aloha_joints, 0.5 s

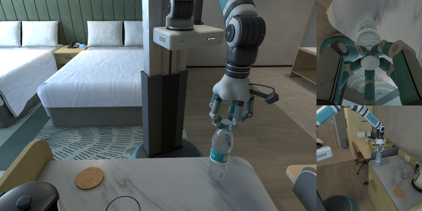R joints 17 48 81 0 50 111, 681 -181 1031, 1 -1 -100, -61 -79 0, 25, tips 0 -19 145, 19 -7 145, 13 17 146, -11 17 145, -18 -6 145. Torso joints 840. Camera 1043 -572 1362, -79 37 -48, 42 91 0
[0.292, 0.832, 1.420, -0.001, 0.867, 1.939, 0.16, 0.000, -0.019, 0.145, 0.019, -0.007, 0.145, 0.013, 0.017, 0.146, -0.011, 0.017, 0.145, -0.018, -0.006, 0.145, 0.840]

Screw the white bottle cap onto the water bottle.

[0.285, 0.868, 1.400, -0.014, 0.886, 2.632, 0.06, 0.000, -0.008, 0.141, 0.001, 0.000, 0.136, 0.002, 0.002, 0.136, -0.002, 0.002, 0.137, -0.002, 0.000, 0.137, 0.838]
